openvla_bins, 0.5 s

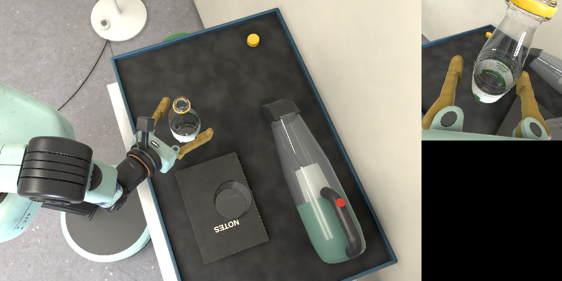R -53 -44 727, 55 -61 56, 80 58 -16, 100. Camera 1750, 1 -28 -96

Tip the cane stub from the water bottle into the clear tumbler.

129 128 128 128 128 128 60
